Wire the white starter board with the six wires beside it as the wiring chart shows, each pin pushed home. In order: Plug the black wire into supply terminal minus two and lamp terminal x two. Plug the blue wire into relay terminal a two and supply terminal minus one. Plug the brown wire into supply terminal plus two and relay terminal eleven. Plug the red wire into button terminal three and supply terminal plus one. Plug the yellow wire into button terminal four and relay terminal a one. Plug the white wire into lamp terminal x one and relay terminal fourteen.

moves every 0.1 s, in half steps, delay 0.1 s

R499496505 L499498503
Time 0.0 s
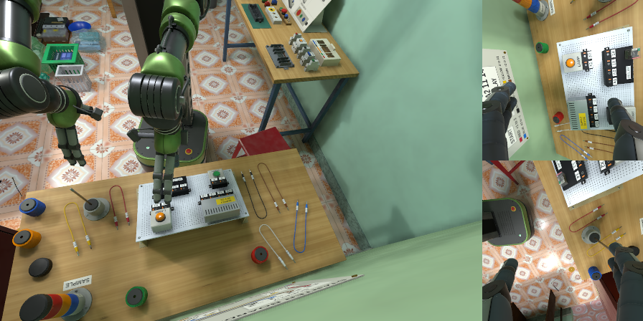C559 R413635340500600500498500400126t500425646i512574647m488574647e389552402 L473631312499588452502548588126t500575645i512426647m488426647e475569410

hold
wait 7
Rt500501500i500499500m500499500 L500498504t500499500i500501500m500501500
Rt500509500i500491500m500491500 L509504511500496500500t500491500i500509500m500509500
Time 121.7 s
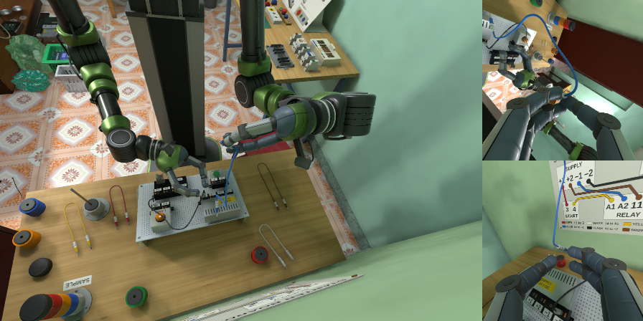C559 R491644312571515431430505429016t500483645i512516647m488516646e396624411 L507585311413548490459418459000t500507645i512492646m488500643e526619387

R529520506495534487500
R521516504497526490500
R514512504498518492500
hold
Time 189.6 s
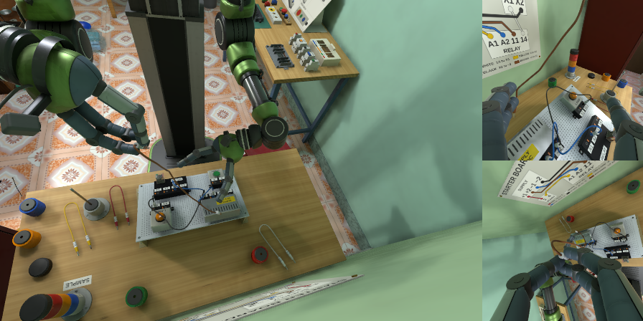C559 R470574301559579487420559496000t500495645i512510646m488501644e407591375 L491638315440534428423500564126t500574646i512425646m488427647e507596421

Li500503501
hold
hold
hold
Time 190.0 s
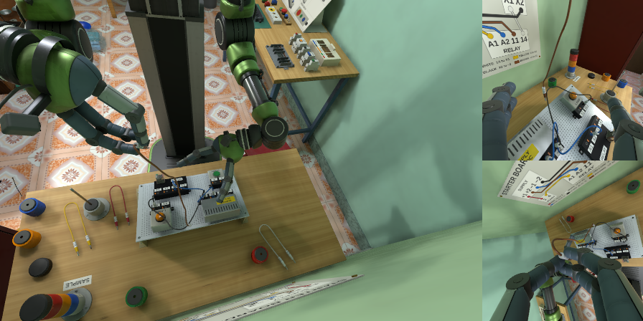C559 R470574301559579487420559496000t500495644i512510646m488501644e407591375 L491638315440534428423500564126t500575646i512426647m488426646e507596421

hold
hold
hold
hold
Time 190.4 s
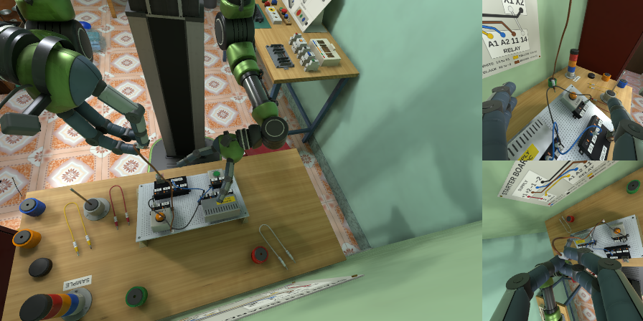C559 R470574301559579487420559496000t500495644i512510646m488501644e407591375 L491638315440534428423500564126t500575646i512426647m488426646e507596421

hold
hold
hold
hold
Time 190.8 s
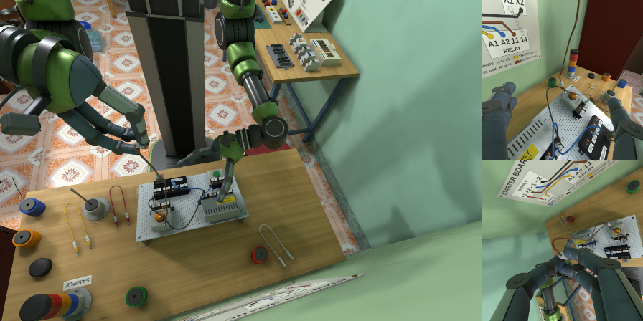C559 R470574301559579487420559496000t500495644i512510646m488501644e407591375 L491638315440534428423500564126t500575646i512426647m488426646e507596421

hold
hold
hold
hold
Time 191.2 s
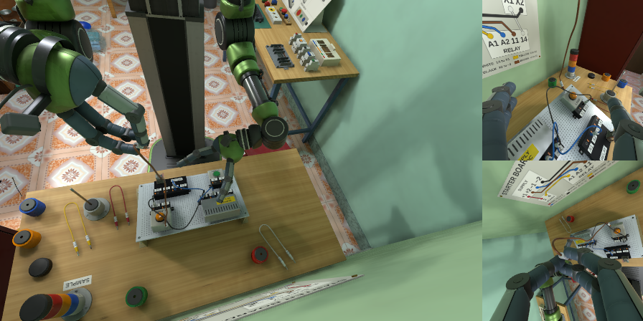C559 R470574301559579487420559496000t500495644i512510646m488501644e407591375 L491638315440534428423500564126t500575646i512426647m488426646e507596421

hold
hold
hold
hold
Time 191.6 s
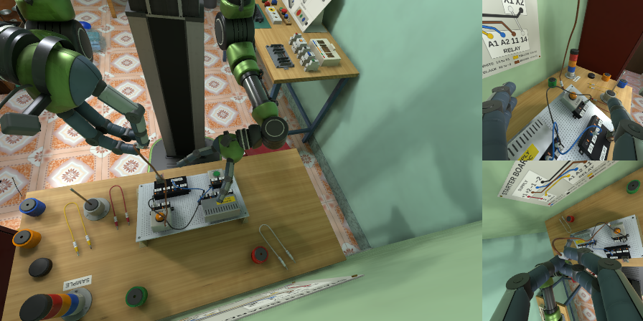C559 R470574301559579487420559496000t500495644i512510646m488501644e407591375 L491638315440534428423500564126t500575646i512426647m488426646e507596421

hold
Rt500513494i500480490
hold
hold
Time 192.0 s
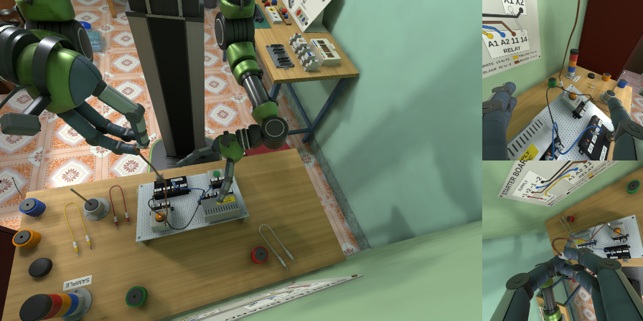C559 R470574301559579487420559496000t500495644i512510646m488501644e407591375 L491638315440534428423500564126t500575646i512426647m488426646e507596421

R499492503
R499482503
R499464503
R499450503
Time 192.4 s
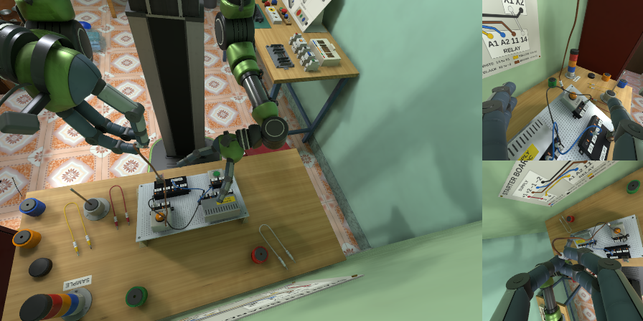C559 R470573301559579487420559496000t500494645i512510646m488501644e407591375 L491638315440534428423500564126t500575646i512426647m488426646e507596421

R499440503
R499438503
R499448503
R499462503
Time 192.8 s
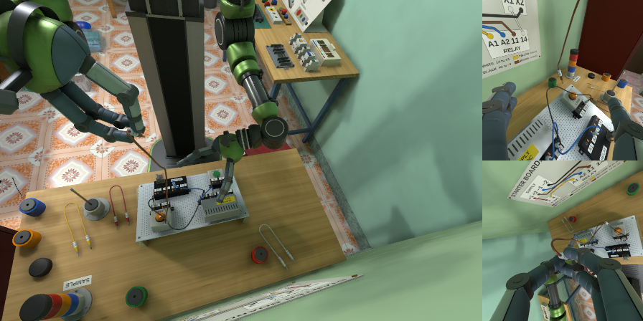C559 R470565301559579487420559496000t500494645i512510646m488501644e408589370 L491638315440534428423500564126t500575646i512426647m488426646e507596421

R499478503
hold
hold
hold
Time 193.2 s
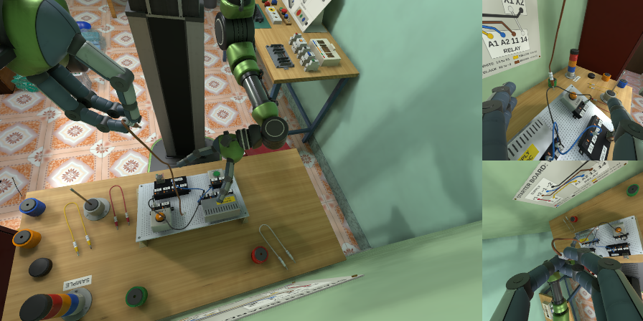C559 R470560301559579487420559496000t500494645i512510646m488501644e409588366 L491638315440534428423500564126t500575646i512426647m488426646e507596422

hold
hold
hold
hold
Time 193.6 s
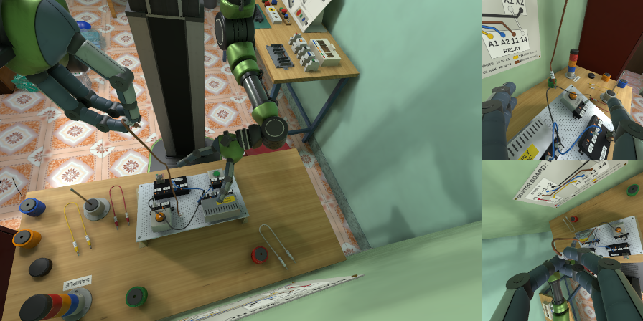C559 R470560301559579487420559496000t500494645i512510646m488501644e409588366 L491638315440534428423500564126t500575646i512426647m488426646e507596422

hold
hold
hold
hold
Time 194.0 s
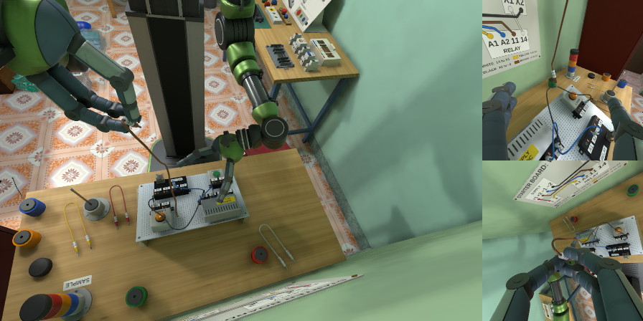C559 R470560301559579487420559496000t500494645i512510646m488501644e409588366 L491638315440534428423500564126t500575646i512426647m488426646e507596422

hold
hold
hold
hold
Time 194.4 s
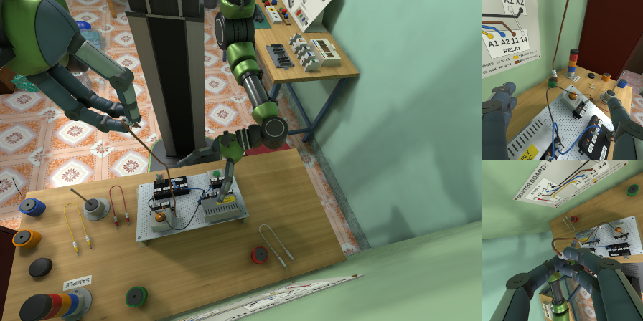C559 R470560301559579487420559496000t500494645i512510646m488501644e409588366 L491638315440534428423500564126t500575646i512426647m488426646e507596422

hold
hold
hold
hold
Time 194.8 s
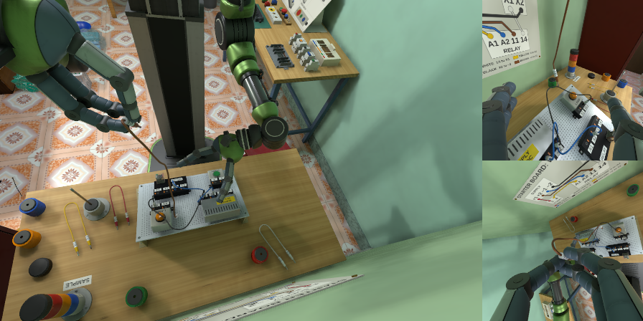C559 R470560301559579487420559496000t500494645i512510646m488501644e409588366 L491638315440534428423500564126t500575646i512426647m488426646e507596422

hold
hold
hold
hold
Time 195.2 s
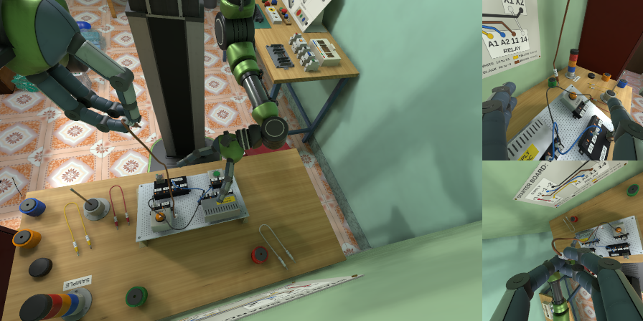C559 R470560301559579487420559496000t500494645i512510646m488501644e409588366 L491638315440534428423500564126t500575646i512426647m488426646e507596422

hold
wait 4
L497500499505498501500t500493500i500507500m500507500
L497500495514496504500t500488500i500512500m500512500
L494500490525492506500t500489500m500512500
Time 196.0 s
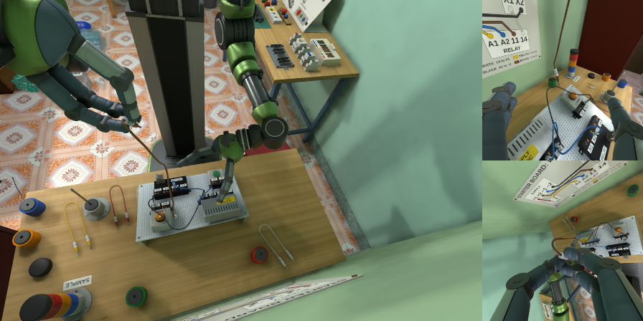C559 R470560301559579487420559496000t500494645i512510646m488501644e409588366 L491638315440535428423500564126t500574646i512427647m488428647e507596421

L491500484534490510500t500490499i500510499m500511499
L489502481539488512500t500489500i500510500m500511500
L490502478542488513500t500489500i500511500m500512500
L490502478545488513500t500488500i500512500m500513500
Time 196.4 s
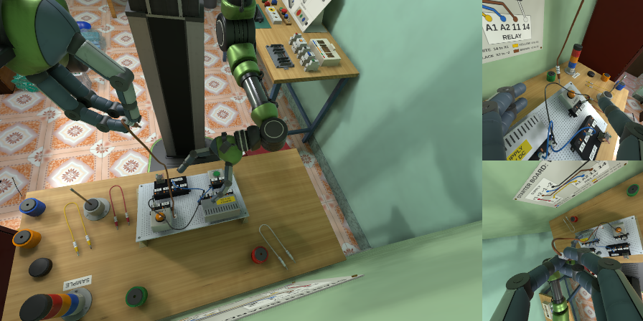C559 R470560301559579487420559496000t500494645i512510646m488501644e409588366 L490638313442544432420486559100t500559646i512442647m488443646e508596419

L491500480545488513500t500489500i500511500m500512500
L491500480545488513500t500489500i500511500m500512500
L490500478542488513500t500489500i500512500m500512500
L491502477542486513500t500489500i500512500m500512500
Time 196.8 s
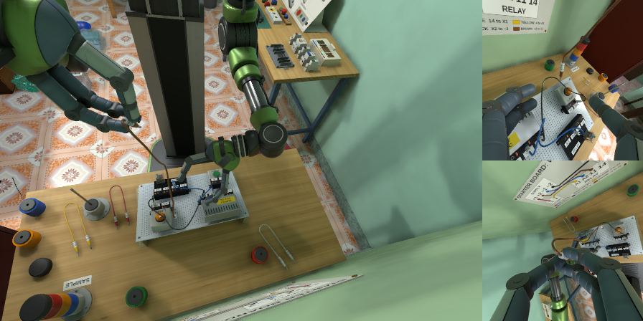C559 R470560300559579487420559496000t500494645i512510646m488501644e409588366 L489639309442556441419466547072t500545646i512455647m488457647e510596415

L490502478542486513500t500488500i500512500m500512500
L491502480541488511500t500488500i500512500m500512500
L493500483537490511500t500487500i500512500m500512500
L493500488528492509500t500487500i500513500m500512500
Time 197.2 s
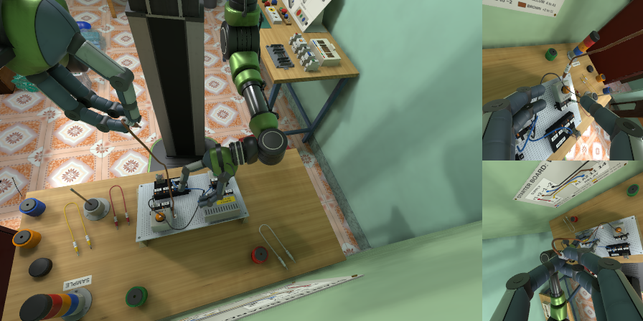C559 R470560301559579487420559496000t500494645i512510646m488501644e409588366 L487640305442566451418451531045t500532646i512469647m488471647e512596409

Rt500512495i500479489 L495500491519494505500t500492500i500512500m500505500
Lt500494500i500506500m500505500
Lt500498499i500501499m500501499
L499500503501500502500t500494498i500503499m500505499
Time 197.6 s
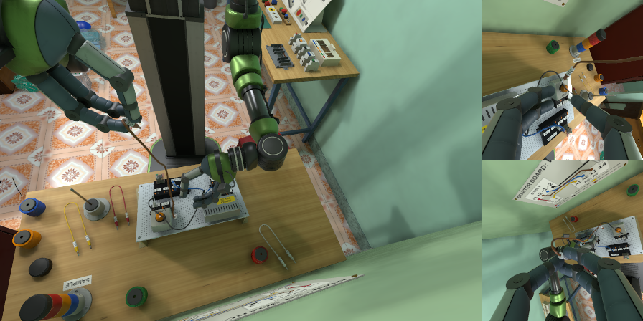C559 R470560300559579487420559496000t500494645i512509645m488501643e409588366 L486640303442570458419445521022t500520646i512482647m488481647e512596406

Rt500514494i500481490 Lt500498500i500502500m500503500
Lt500497500i500503500m500502500
Lt500496499i500504499m500502499
Lt500501500i500501500m500500501
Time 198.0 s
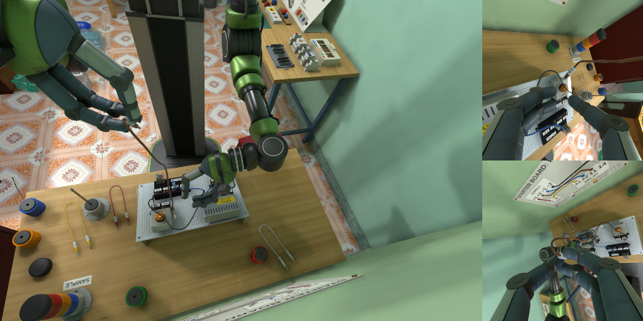C559 R470560301559579487420559496000t500494645i512509645m488500643e409588366 L486640303441569459420444520016t500516645i512484647m488484646e512596406

L497498502502496496500
L494498501506492494500m500499501
L488498500510486489500
L483500498515480486500i500499500
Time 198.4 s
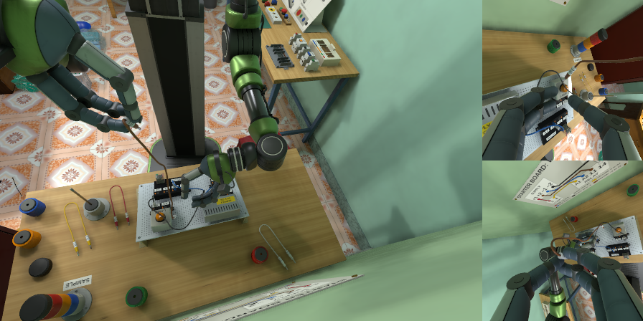C559 R470560300559579487420559496000t500494646i512509645m488500643e409588366 L486640303443571459419445518015t500517645i512485646m488484647e512596406

L477500497519474482500
L477500497522472478500
L476500495522470478500
L477498493521472481500
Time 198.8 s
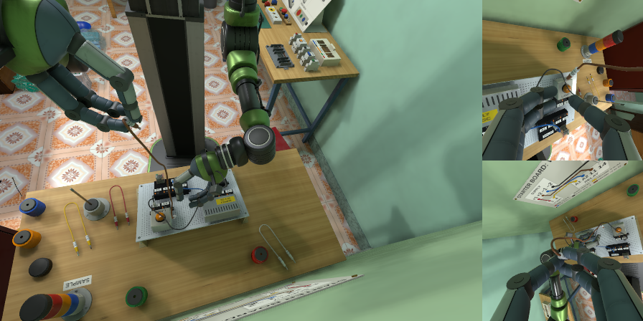C559 R470560301559579487420559496000t500494646i512509645m488500643e409588366 L483641303455580460412452502016t500517645i512484646m488484647e511596410

L477500484518476483500
L476502475514480487500
L480504470508486490500
L486502471
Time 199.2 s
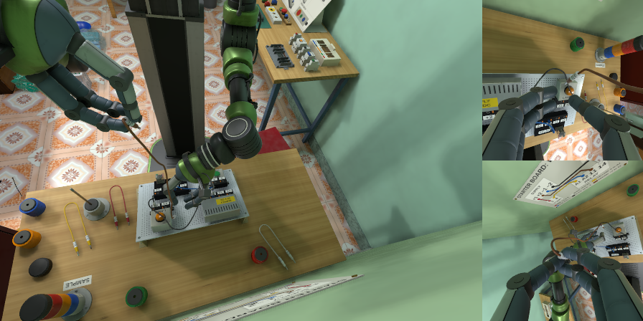C559 R470560301559579487420559496000t500494646i512509645m488500643e409588366 L480642300470588464409462484016t500517645i512484646m488484647e510596410

L492502482503496498500
L495500491
hold
hold
